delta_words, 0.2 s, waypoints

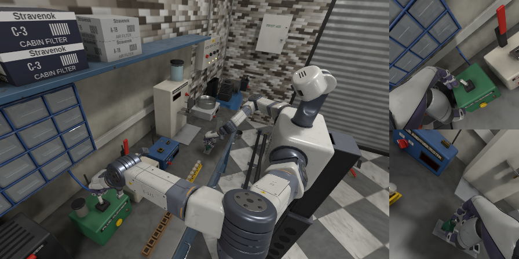R 150 788 938, -4 100 2, -91 -5 41, 14, tips 15 27 124, 15 68 125, 6 44 67, -9 40 59, -21 39 53. L -257 560 385, -4 100 2, 91 5 -41, 51, tips 15 -14 125, 24 -80 125, 6 -80 125, -10 -40 66, -22 -39 60. Camera 848, 4 57 82, 100 -7 0

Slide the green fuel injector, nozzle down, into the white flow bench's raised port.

R up 10 close 14t502516496i502485496m500500497r500501498l500501498 L right 0 close 1i500500500m500500500r500500500l500500500
